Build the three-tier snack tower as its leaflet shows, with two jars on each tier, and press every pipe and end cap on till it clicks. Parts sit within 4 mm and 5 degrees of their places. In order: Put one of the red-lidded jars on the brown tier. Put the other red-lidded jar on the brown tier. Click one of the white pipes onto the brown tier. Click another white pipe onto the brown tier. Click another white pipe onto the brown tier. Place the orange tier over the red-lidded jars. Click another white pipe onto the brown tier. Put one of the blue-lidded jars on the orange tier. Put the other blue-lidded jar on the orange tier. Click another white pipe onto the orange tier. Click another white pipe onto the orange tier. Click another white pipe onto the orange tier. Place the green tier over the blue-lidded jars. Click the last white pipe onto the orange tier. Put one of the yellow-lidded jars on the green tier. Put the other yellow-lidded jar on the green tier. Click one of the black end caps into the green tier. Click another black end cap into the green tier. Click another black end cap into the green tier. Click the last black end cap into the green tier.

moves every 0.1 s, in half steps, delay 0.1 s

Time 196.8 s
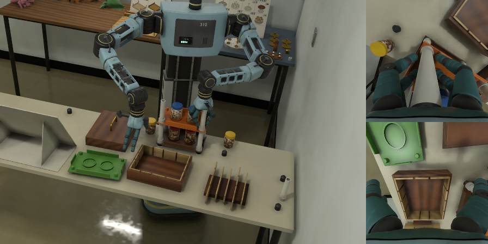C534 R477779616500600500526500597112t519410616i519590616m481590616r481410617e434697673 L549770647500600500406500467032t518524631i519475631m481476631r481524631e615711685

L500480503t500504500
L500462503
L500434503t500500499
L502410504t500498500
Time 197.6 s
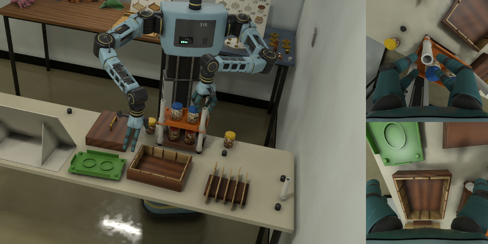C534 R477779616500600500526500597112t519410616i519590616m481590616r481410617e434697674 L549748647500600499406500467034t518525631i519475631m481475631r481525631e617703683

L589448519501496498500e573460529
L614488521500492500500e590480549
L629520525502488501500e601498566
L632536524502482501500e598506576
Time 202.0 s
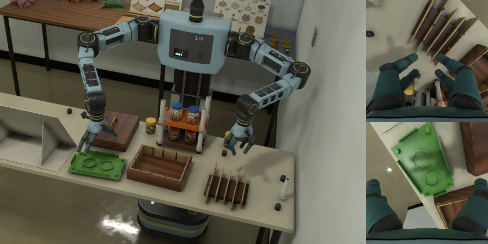C534 R437779601500600500558500582112t519410616i519590616m481590616r481410617e417697670 L586765593500600499406500466034t518525631i519475631m481475631r481525631e644698642

hold
hold
hold
hold
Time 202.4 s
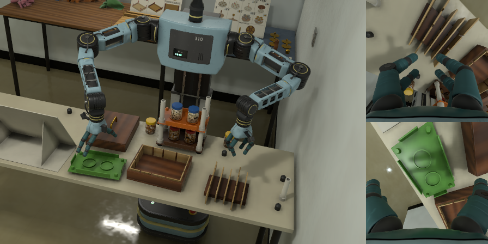C534 R437779601500600500558500582112t519410616i519590616m481590616r481410617e417697670 L586766593500600500406500466034t518525631i519475631m481475631r481525631e644698642

hold
R499504502500492500500 L514496498
R500508503500484500500 L529492493
R499516504500474500500 L556494486
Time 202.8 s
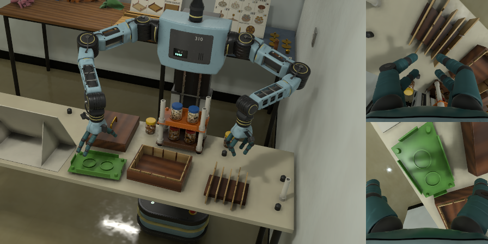C534 R437779601500600500557500582112t519410616i519590616m481590616r481410617e417697670 L586766593500600500406500466034t518525631i519475631m481475631r481525631e644698642

R501522506500466500500 L578500479
R499528504500462500500 L602508473
R499532504500460500500 L614514470
R499532504500460500500 L619518469
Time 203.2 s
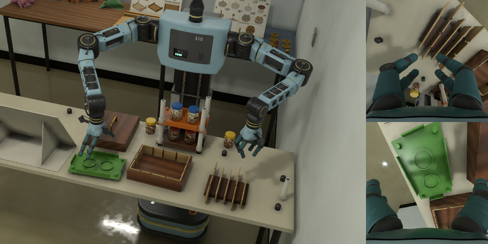C534 R437783601500600500542500591112t519410616i519590616m481590616r481410617e417698669 L597766589500600500406500466034t518525631i519475631m481475631r481525631e647696647

R499530504500460500500 L621520467
R499524504497464500500 L621520467
R499518504497472500500 L621522467
R498510503500482500500 L614524470
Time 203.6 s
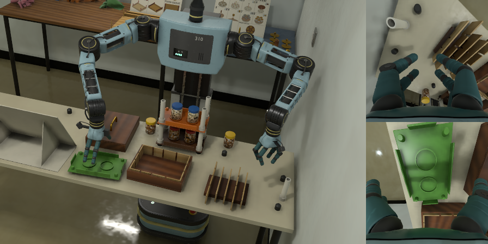C534 R437789601500600500518500598112t519410616i519590616m481590616r481410617e418701669 L620769583499600500406499466034t518525631i519475631m481475631r481525631e650695651

L603524472
L581524479
L556522486
L532516493500500497500
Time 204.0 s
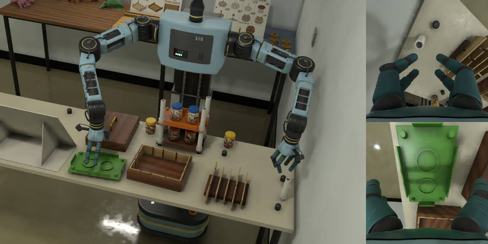C534 R437789601500600501512499599112t519410616i519590616m481590616r481410617e419701668 L636774578499600500406499466034t518525631i519475631m481475631r481525631e649696651

hold
hold
hold
hold
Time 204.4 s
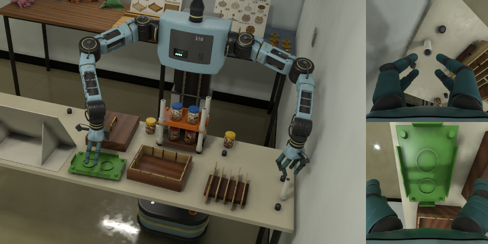C534 R437789601500600500512500599112t519410616i519590616m481590616r481410617e419701668 L639775578500600500406500466034t518525631i519475631m481475631r481525631e649696650

hold
hold
R498500503
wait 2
L497508505
R499500502 L497522505
